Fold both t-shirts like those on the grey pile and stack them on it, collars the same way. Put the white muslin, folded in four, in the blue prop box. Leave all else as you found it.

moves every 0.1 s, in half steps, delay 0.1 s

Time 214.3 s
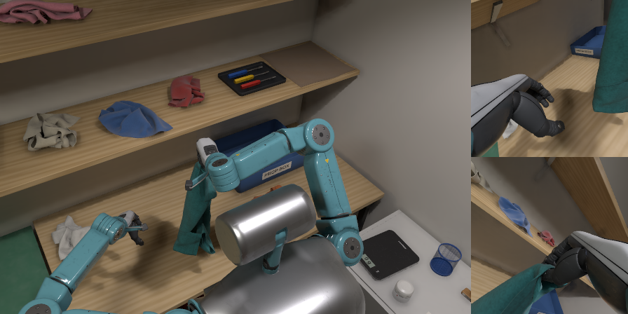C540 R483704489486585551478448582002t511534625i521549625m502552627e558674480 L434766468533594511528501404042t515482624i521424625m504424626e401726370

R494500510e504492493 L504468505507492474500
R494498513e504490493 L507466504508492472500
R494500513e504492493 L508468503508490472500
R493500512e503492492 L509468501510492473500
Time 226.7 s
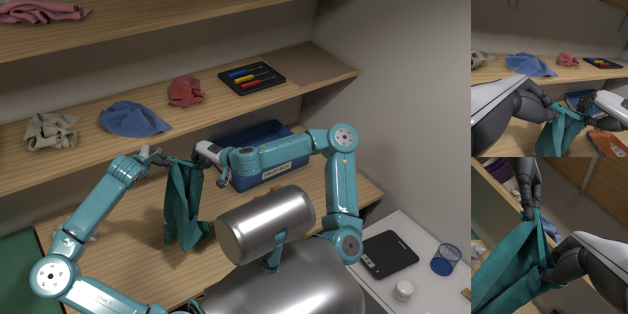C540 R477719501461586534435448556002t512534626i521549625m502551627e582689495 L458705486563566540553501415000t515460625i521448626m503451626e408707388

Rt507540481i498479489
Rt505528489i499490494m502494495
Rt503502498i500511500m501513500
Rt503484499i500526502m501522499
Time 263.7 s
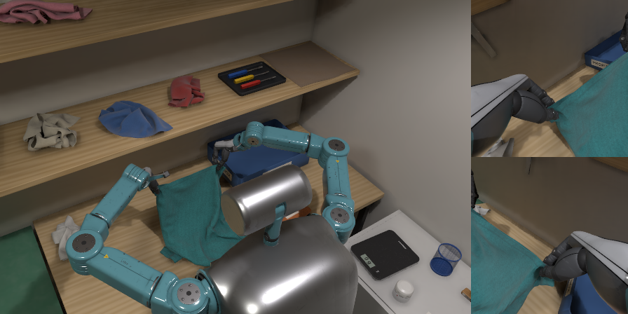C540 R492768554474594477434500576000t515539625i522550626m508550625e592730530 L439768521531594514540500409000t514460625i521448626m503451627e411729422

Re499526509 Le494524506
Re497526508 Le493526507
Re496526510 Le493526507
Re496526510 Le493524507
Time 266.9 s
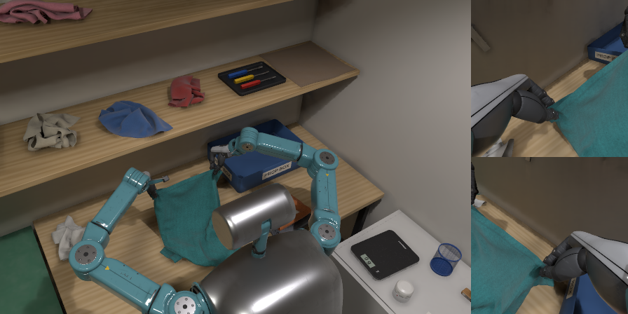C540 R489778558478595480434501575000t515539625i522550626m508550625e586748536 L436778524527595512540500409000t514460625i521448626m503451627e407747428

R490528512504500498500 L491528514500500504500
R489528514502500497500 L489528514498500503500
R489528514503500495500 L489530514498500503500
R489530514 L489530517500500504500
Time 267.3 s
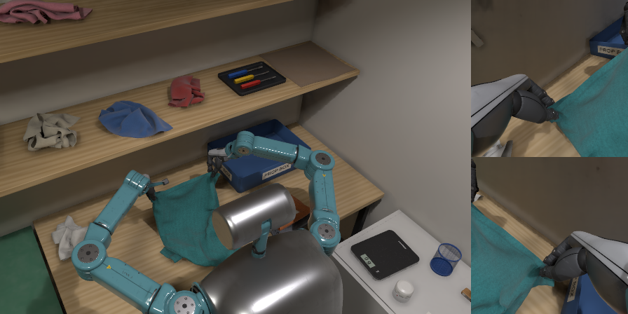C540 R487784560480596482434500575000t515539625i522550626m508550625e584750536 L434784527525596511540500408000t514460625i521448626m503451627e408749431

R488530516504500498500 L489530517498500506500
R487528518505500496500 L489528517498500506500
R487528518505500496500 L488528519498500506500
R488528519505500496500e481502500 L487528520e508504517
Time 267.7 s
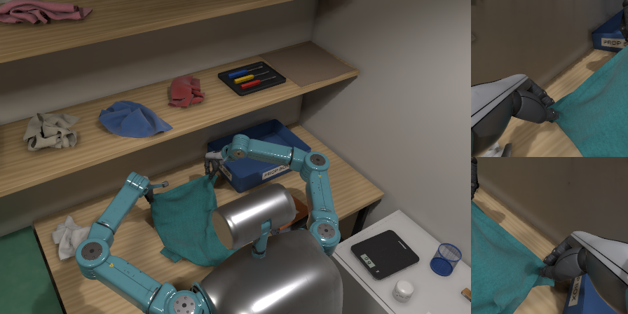C540 R484790564483597484434500575000t515539625i522550626m508549625e580752537 L431790530521597509540500408000t514460625i521448626m503451627e409752434

R487528520505500496500 L489528521498500503500
R487526520505500496500 L489526521497500505500
R487528520 L487528520498500506500
R487528520502502497500 L489528521498500506500
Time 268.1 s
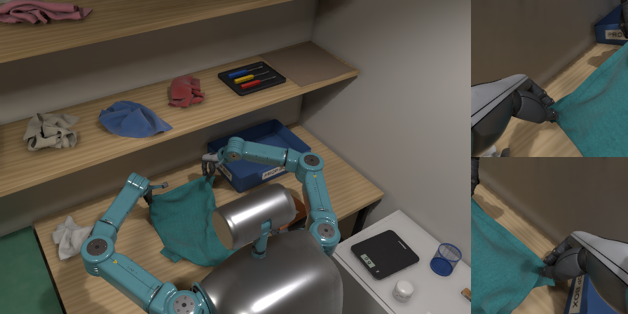C540 R481796568486598488434500575000t515539625i522550626m508549625e575753537 L428796535518598507540499409000t514460625i521448626m503451627e412753438

R485526519505500496500 L490528520498500506500
R487526520505500496500 L490526520498500506500
R488528519505500496500 L488526519498500506500
R489528517505500496500 L488526519
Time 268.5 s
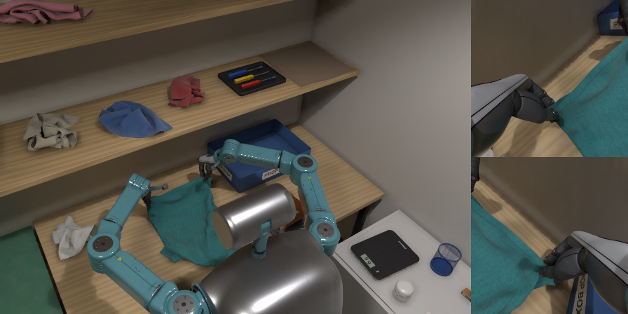C540 R479802573488599490434500576000t515539625i522550626m508549625e570756537 L426802539514599506540500408000t514460625i521448626m503451627e414756442

R488526516505500496500 L489526517498500503500
R488524516 L491526518497500505500
R489524517502500497500 L491524518498500506500
R490524515503500495500 L490524515500500504500
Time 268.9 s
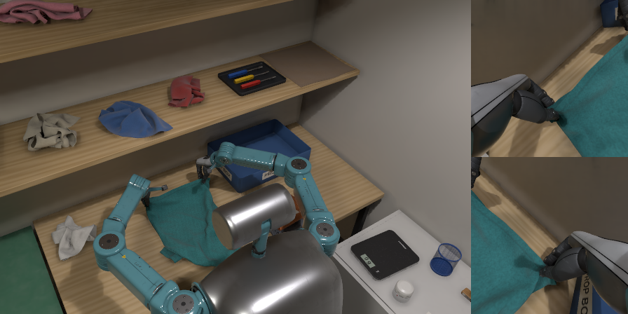C540 R476808576491599493434500575000t515539625i522550626m508549625e565758536 L423808543511599504540500408000t514460625i521448626m503451627e418759446

R490524512505500496500 L490522515500500504500
R491522514504500498500 L491522514500500504500
R492520516504500498500 L493520515498500506500
R491518514502500497500 L494520513
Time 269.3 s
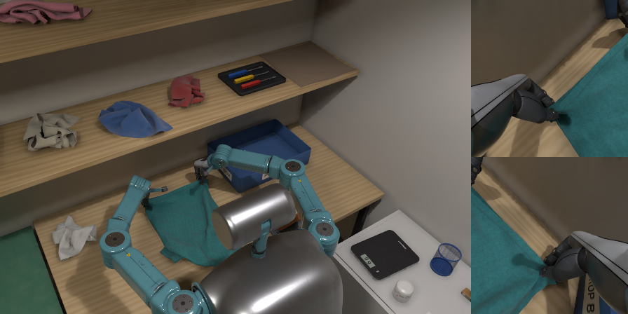C540 R474813580494600495434500575000t515539625i522550626m508549625e561761536 L421813546508600503540500408000t514460625i521448626m503451627e420761449

R491518511502500497500 L493518512498500503500
R492516509504500498500 L494516510
L496508507
R499502502
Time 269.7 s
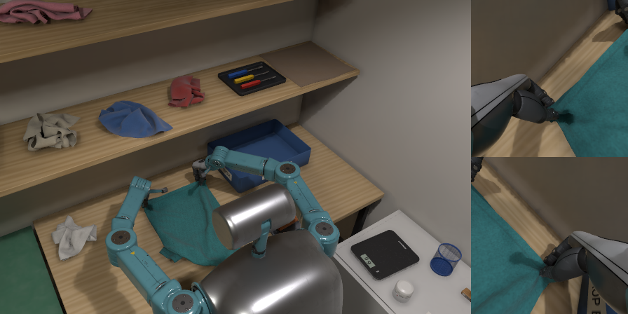C540 R473817582496600497434500575000t515539625i522550626m508549625e556763534 L420817549505600502540500408000t514460625i521448626m503451627e424763453

hold
L500500500
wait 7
R501506503501500498500 L499506502498500503500
R500512504502500497500t503528487i498483492m497494496 L498512503498500506500t504472487i498516492m502508494
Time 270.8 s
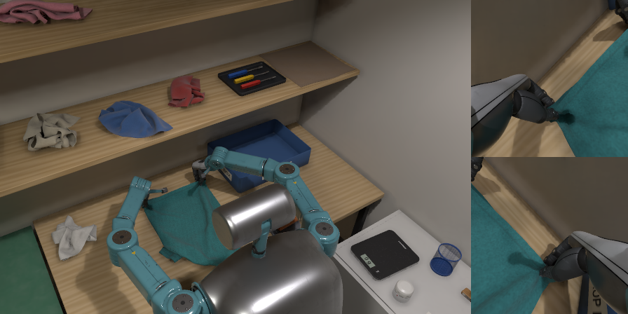C540 R473817582496600497434500575000t515539625i522550626m508549625e556763534 L420817549505600502540500408000t514460625i521448626m503451627e424763453

R498514503503500495500t501507495i499500498m497505498 L498514503498500506500t502493495i500500497m501495497
R497510505503502495500t500491499i500514501m498514501 L495510504498500506500t501511499i498484501m501485500
R497506508t501487499i501513499m499515501 L494506506t500515500i496483501m501486500
R499504509501500498500t501486500i501515499m499513501 L494504506499500502500t501517501i497486500m501488500
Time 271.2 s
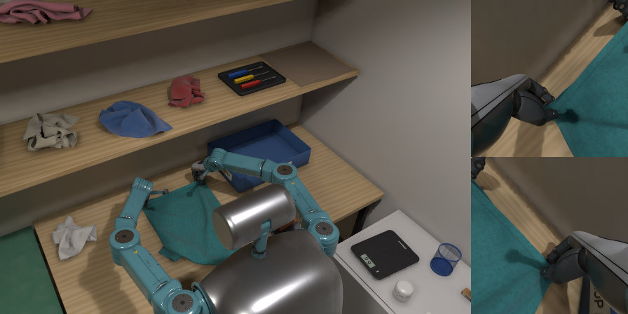C540 R472819583499600499435500576001t515539623i521555626m505555624e554764534 L419819550501600501540500408000t515459623i523444625m504444625e426764454

R498502511t500493500i500506499m499506500 L493502507t500507500i499496499m500495499
R496500514t500498501m500502501 L489500510
R494500517i500499501 L487500513t500499500i500502500
R493500519m500499500 L486500515
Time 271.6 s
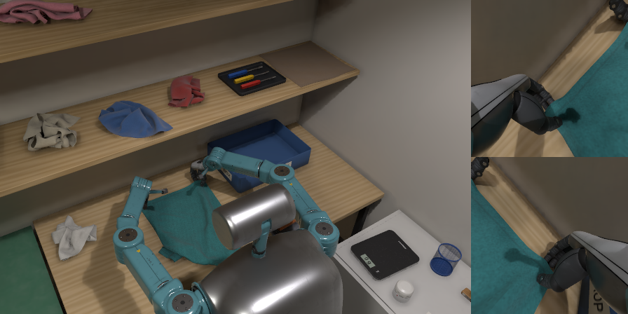C540 R472820586500600499435500576026t515526624i521567625m504567625e551764533 L417820551500600500540500408026t515474624i521432625m504433625e428765456

R493500519t500501500 L485500516t500497500i501500500m500501500
R493500519 L484500514t500493499i500502500m500502500
R496500514 L490500508t500501500i500500501m500501500
Lt500502500
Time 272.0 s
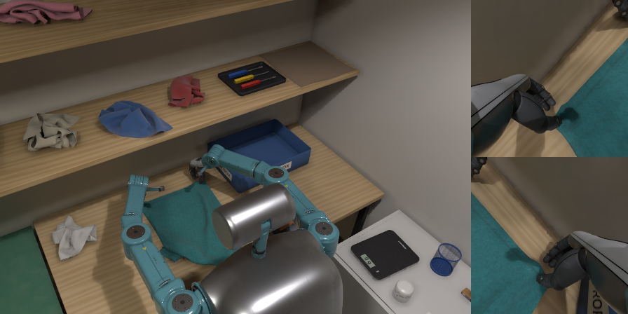C540 R470820590500600499435501576025t515527624i521566626m504567625e545765530 L414820554500600500540500408022t515471624i521434625m504434625e434766460

Li500499500m500499500
hold
R500500500
hold
R502490497500498500500 L502490497500502500500
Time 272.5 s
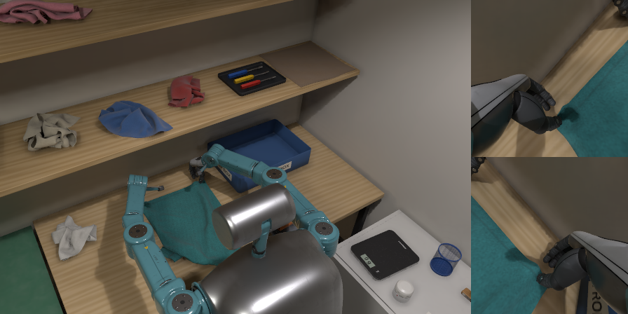C540 R470820590500600499435500576025t515527624i521566626m504567625e544765530 L413820555500600500540500408024t515472624i521433625m504434625e435766461

R505472492500492500500 L504472490500508500500
R510458485501488498500e534472514 L503456483500512500500
R515454481501486498500e541468517 L505452477500514500500e459468472
R518454478500486500500 L506456471498514499500
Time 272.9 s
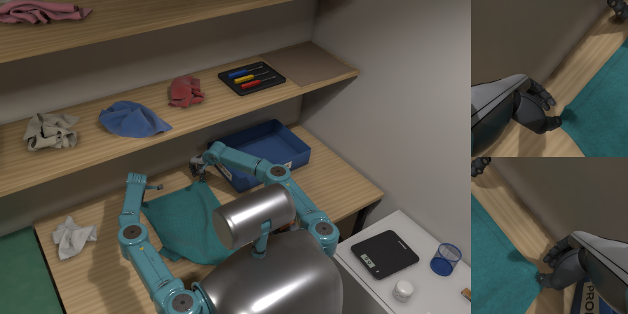C540 R471815589500600500431500573025t515527624i521566626m504567625e549762532 L414815553500600500535500407024t515472624i521433625m504433625e430763458

R520456475500488500500 L507462462498514499500
R526456469500488500500 L510464454500516500500
R531456465500488500500 L509466444500516500500
R539456461497488501500 L509466437498516499500
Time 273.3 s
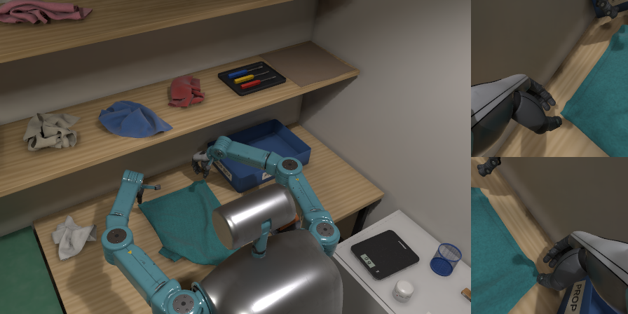C540 R476805583500600501425500566025t515527624i521566626m504567625e559757535 L416806545499600500525500403024t515472624i521433625m504433625e420758449

R543456458497488501500 L509466430498516499500
R547458456498488499500 L510470424498518499500
R550462454498488499500e566478501 L508472420499518497500e460486425
R552468452498488499500e568480498 L507478417499518497500e464488425
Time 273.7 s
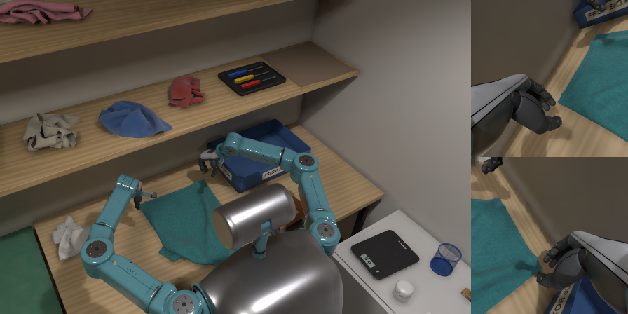C540 R485796575500600501419500559025t515527624i521566626m504567625e573753537 L418799530499600500513500401024t515472624i521433625m504433625e410755435

R554476451498488499500e567488495 L509482418498518499500e470494424
R554486451498486499500e565496494 L507488422498520499500e477498428
R553490453497484501500 L504494427498520499500
R552496455498482499500 L503498428498520499500
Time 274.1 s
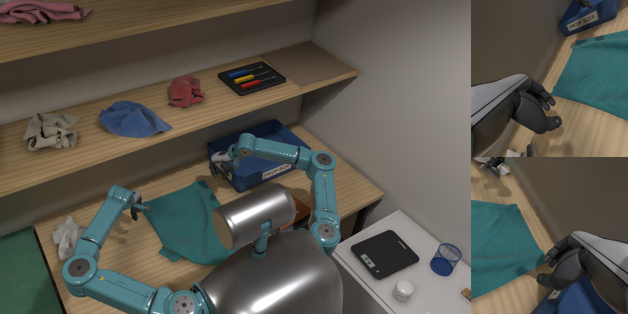C540 R496790564500600501414500551025t515527624i521566626m504567625e588750536 L420795513499600500500500400024t515472624i521433625m504433625e403753418

R553500458498480499500 L502500433498520499500
R553502458498480499500 L500500436500520500500
R552500459498480499500 L499500438500520500500
R551500461498480499500 L497500441498520499500
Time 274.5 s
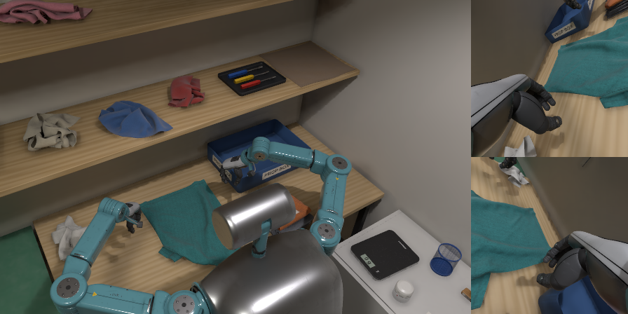C540 R507790555500600501408500538025t515527624i521566626m504567625e601752533 L420795498499600501485500401024t515472624i521433625m504433625e400755405

R550502463498482499500 L496502446498518499500
R545500467498484499500 L496502450498516499500
R541500469500486500500 L496500455498514499500
R530500479500490500500 L497500467498512499500
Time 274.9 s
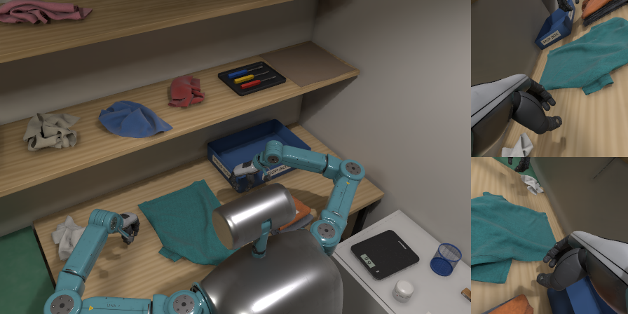C540 R518790547500600501403500526025t515527624i521566626m504567625e611754529 L420795486499600500472500404024t515472624i521433625m504433625e400756394

R515500491 L500500486
R504500498498498499500 L499500497
hold
hold
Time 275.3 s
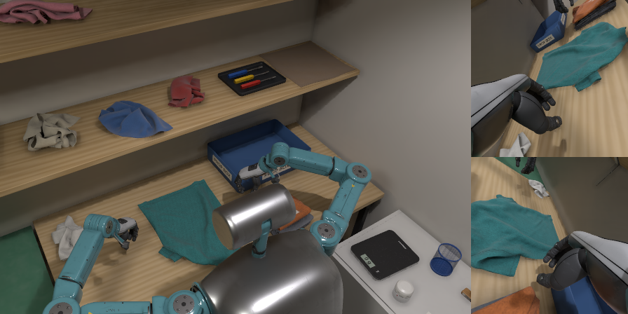C540 R522790544500600501402500521025t515527624i521566626m504567625e615754527 L419795482500600500467500406024t515472624i521433625m504433625e400757390

R497506498t500505500i500494500m500495500 L511502502500492500500t500496500i500505500m500505500
R494512494 L524504503500484500500
R494516491t500505500i500493500m500495500 L531506503502480501500i500505500m500505500
R495516490t500505500i500495500m500495500 L533508504502478501500t500497500i500505500m500505500
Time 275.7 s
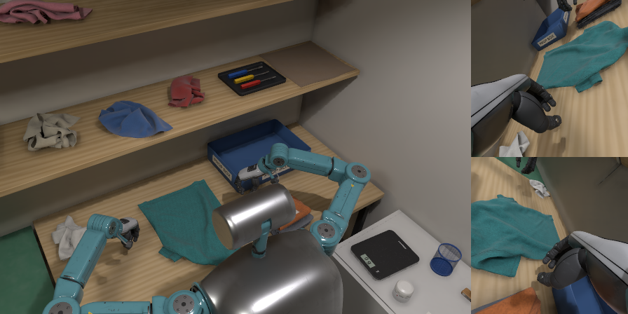C540 R521791543500600501402500521017t515530624i521562626m504563625e615755527 L422795482500600500472500404018t515470624i521437625m504437625e400757390

R495518490t500504500m500496500e500498500 L536510504500476500500i500505500m500504500
R495522490t500503499i500496499m500499500 L539512506500474500500t500497500
R495524490t500509497i499494497m500497498 L539516506500472500500t500497500
R495526490t500501500i500501500m500499500 L542518505500470500500t500499500i500502500e499494528
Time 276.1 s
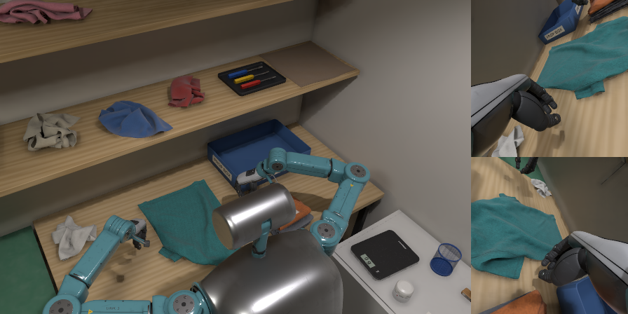C540 R520795541500600500402500521007t516535624i521557626m504558625e615755527 L429797483499600500490500401009t515467624i521442626m504442625e400756392

R495526490i500503501 L542520505500470500500t500494498i500505498m500503499e499494532
R495528490 L541520507500470500500t499500500i500500499m500501500
R495530490 L541524507501470498500t500495499i500502499m500501500
R496530491497500501500 L541524507501470498500t501491498i500505499m500502499
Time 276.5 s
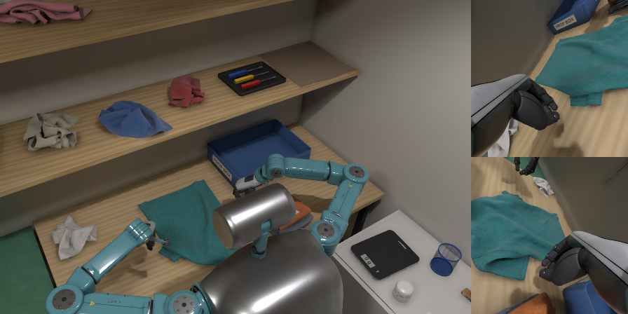C540 R519801539500600501402500521005t515537624i521557625m504557625e614757527 L438802485499600500512500401003t515463623i521446624m504444625e400756399

R497530493 L538526507500470500500t501489496i499507497m500503498
R497530493500500500500 L537526509500470500500t500504502i500496502m500498501
R497532493 L536528506500472500500
R497532493 L532530506500474500500i501496501
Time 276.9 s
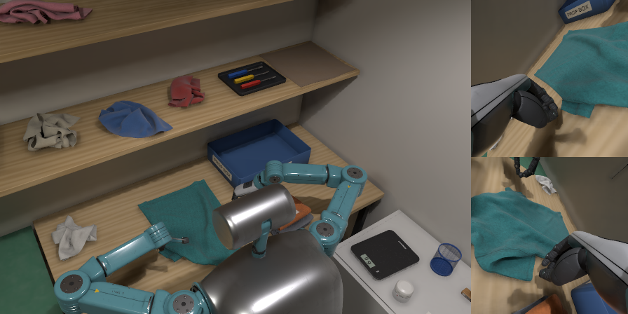C540 R518807537500600500402500521006t515537624i521557626m504557625e614759528 L446807486500600500533500406000t515458622i521447624m504445624e401758412

R499530494 L529530506500474500500
R498528496 L527530505500476500500t500501500i500499500e520512555
R498526496 L526530504500480500500
R499522497 L521526504500482500500
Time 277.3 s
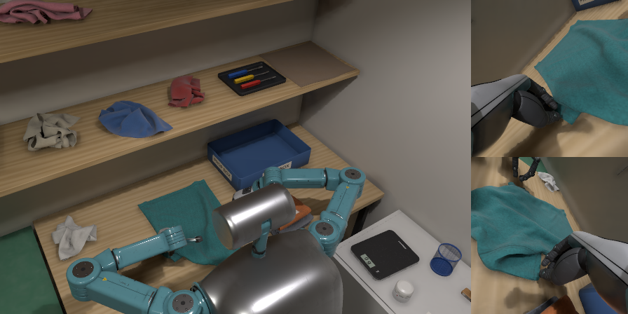C540 R518814536500600500402500521006t515537624i521557626m504557625e614761528 L453813488500600500551500414006t515463625i521443625m504442626e405761424

R499514497 L512514503
L503504502500496500500
R500500500 L500500500
hold
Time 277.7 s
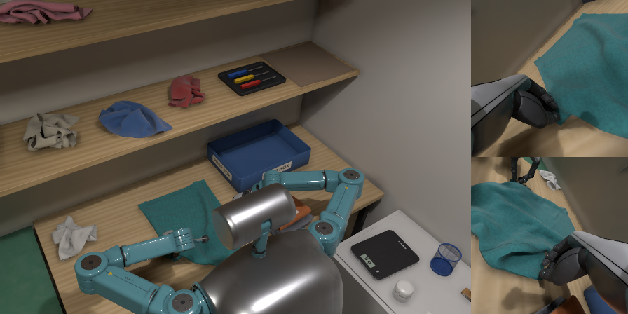C540 R518817535500600500402500521006t515537624i521557626m504557625e613762528 L455817488500600500558500418006t515464624i521442626m504442626e407764430

R502502501 L500502500
R501508498 L498508499
R499514497 L497514498
R499518497 L496516495
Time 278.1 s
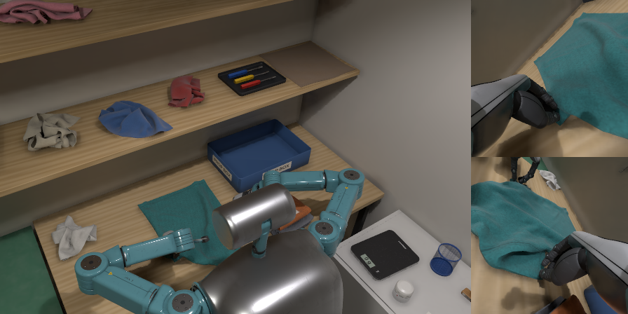C540 R518818535500600500402500521006t515537624i521557626m504557625e613763528 L455818488500600500558500418006t515464624i521442626m504442626e407764429

R501518498 L498516496
R501512498 L499512497
R500506500 L500508500
L500504500
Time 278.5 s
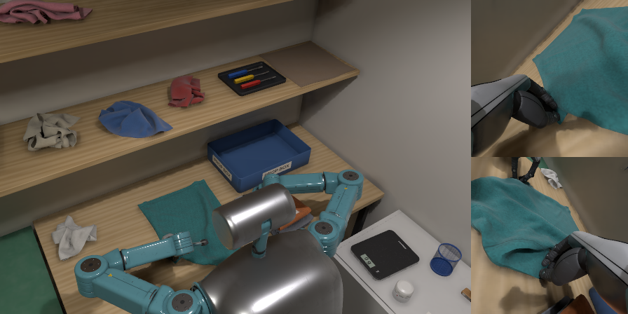C540 R518821535500600500402500521006t515537624i521557626m504557625e613764528 L455821487500600500558500418006t515464624i521442626m504442626e407766428

R500504500 L500504500
hold
R500504500
hold
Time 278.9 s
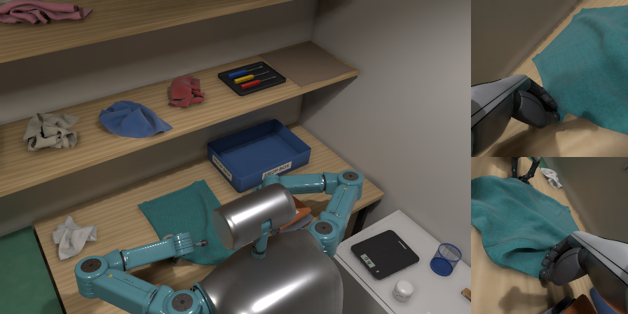C540 R518822535500600500402500521006t515537624i521557625m504557625e613764528 L455821487500600500558501418006t515464624i521443626m504443625e407767428

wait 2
R501504498500502500500 L497502498498502499500
R504502498500504500500t499499500 L493502496498506499500t499500500
R505502496500508500500 L488502493500510500500
R506504494498510499500 L488502490500514500500
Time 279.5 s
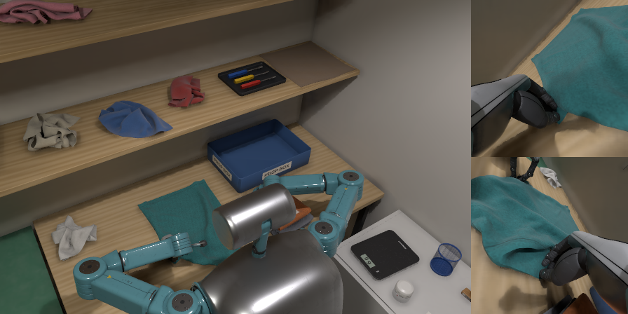C540 R518822535500600500403500523006t515536624i521557625m504557625e614764528 L454821487500600500555500417006t515464624i521443626m504443625e406766427

R506504494498510499500 L486502489499514502500
R508504495500510500500 L486504489499514502500
R508502495501512498500m500501500 L486504489500514500500
R509504494501514498500t501500501 L484502488498516499500
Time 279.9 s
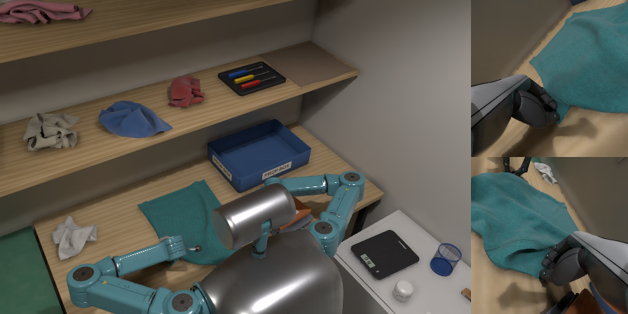C540 R519822534500600500405500530006t515536624i521557626m504557625e615765527 L451821485499600500546501411006t515464624i521443626m504443625e404766421

R509504494500514500500 L482504487498518499500
R509504494498514499500 L482504487500518500500
R507504493498514499500 L481504485500518500500i500500499
R507504493500514500500 L481504485498518499500
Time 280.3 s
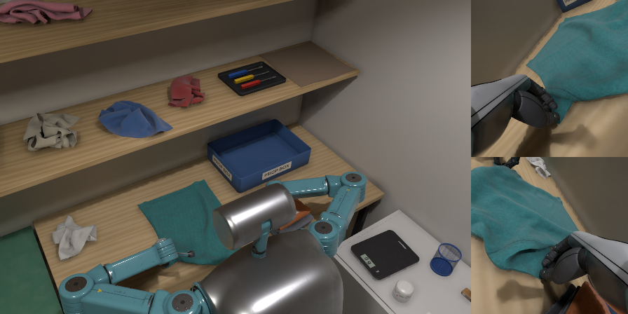C540 R521822532500600500408500540005t515537625i521557626m504558625e616765526 L448821482499600500535501406006t515464624i521443625m504443625e401765412

R507504493500514500500 L482502484498518499500t501500500
R506504494500514500500t500498500 L482502484500518500500
R504504493499514497500m500499500 L482504484500518500500i500500501
R505504492499514497500t500497500 L481504485498520499500
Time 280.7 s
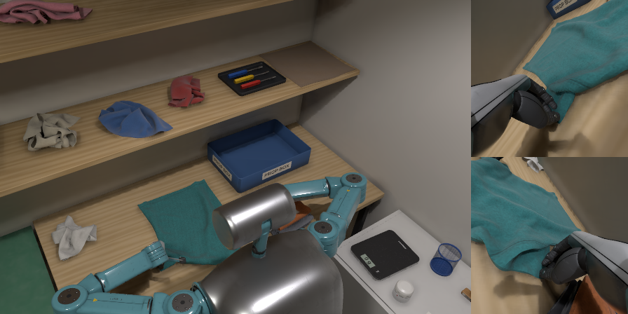C540 R522822531500600500413500549005t515537624i521557626m504558625e616766526 L444821479500600500522500402006t516464624i521443625m504443625e400764402

R505504492500514500500i501500499 L481504485498520499500
R504502493500514500500t501498500 L480504483500520500500t499500500
R503502492500514500500m500500501 L480504483500518500500
R503504492500514500500 L481504485497518501500
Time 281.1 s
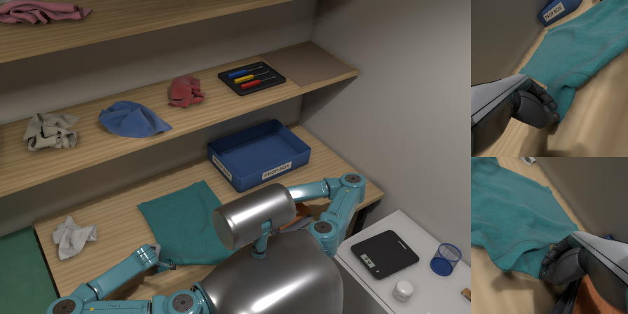C540 R523822530500600500418500558006t515536624i522557625m504557625e616766526 L440821476500600500507500400006t515463624i521443625m504443625e400763393

R503504492500512500500t500502499i499501500m500499499 L481504485497518501500t499501500
R504504493498512499500t501507498i499498499 L482504484500518500500
R503502495498512499500t501509498i499496499m500498499 L482504484500518500500
R502502494500512500500t501511497i499494498m500497499 L484504485498518499500
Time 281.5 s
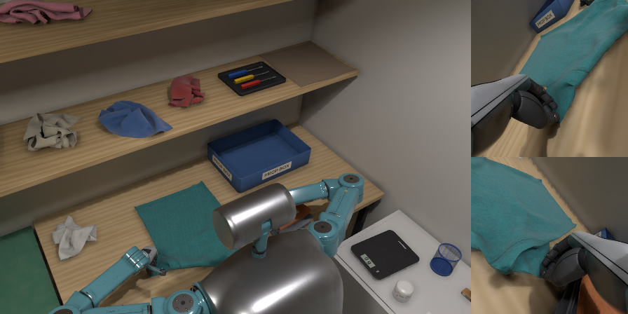C540 R524822528500600500424500565002t516540623i521556624m504556624e615767527 L437821473500600500494500400006t515464624i521443625m504443625e401762386

R502502494500512500500 L484504488498516499500m499500500
R500502496500510500500t500504498i500497499 L484504488500516500500
R500502496500510500500t500501500i500499500 L485504486499516502500
R500504496500510500500t500499501i500500501m500501501 L485504486497514501500
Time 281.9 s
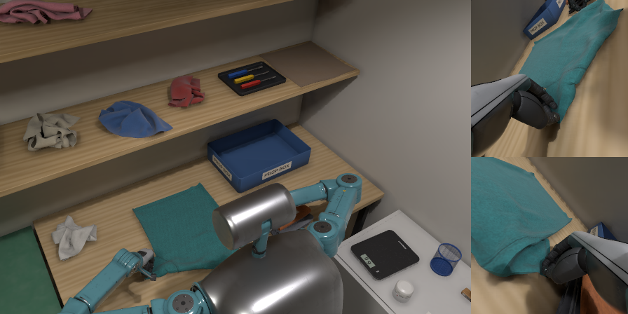C540 R524822527500600500430500571000t515545622i521554624m504553624e613768528 L434821470500600500481500402006t515464624i521443626m503443625e402761381

R502504497500508500500t501498501i500500501 L486504489498512499500
R502504497499506497500t501497501 L488504490500512500500m501499500
R500504496499506497500 L491504492500510500500t501500500
Rt500498501i500501500
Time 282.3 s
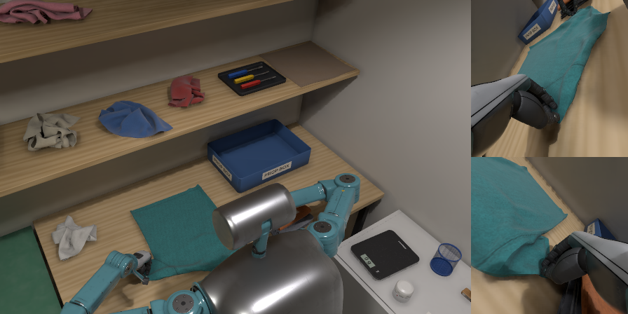C540 R524822526500600500434500575000t515542623i521555625m504554624e612769528 L432821468500600500472500404007t515464624i521443626m504442625e402761377

Rt500498501
Rt500498501
Rt500497501
Ri501502501
Rm500501501
Li500500499m500500501
hold
Lt499500501
hold
Lm500501500
Li500500501
hold
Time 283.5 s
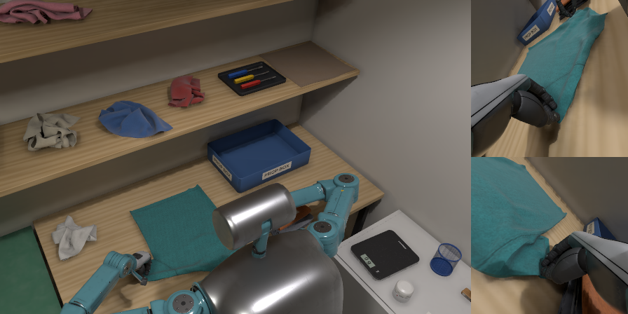C540 R524822526500600500435500576000t515541624i521555625m504554625e611769529 L431821468500600500471500404006t515464625i521442625m504443625e402761377

R502506501500498500500 L498504496t500500499i500501500
R502504501500496500500 L494504494m500499500
R503504499498494499500 L494504491497502501500
R502504501498492499500 L493504489497504501500
R502504501500492500500 L491504487500504500500
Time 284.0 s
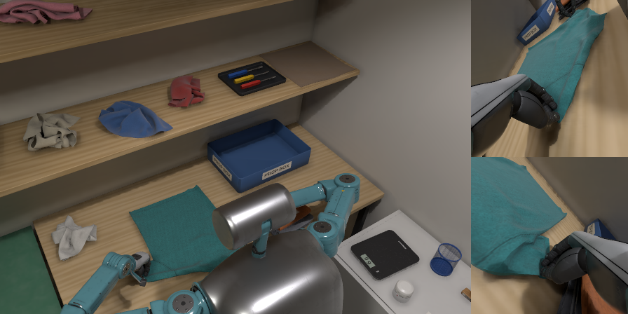C540 R524822526500600500433500574000t515541624i521556625m504555625e612769528 L431821467500600500471500404006t515463624i521443625m504443625e403761376

R503504499500492500500 L490504486500504500500i500501500m499500500
R503504499500490500500 L490504486498504499500
R504504500498490499500 L492504486497504501500
R503504502498490499500 L492504486497504501500
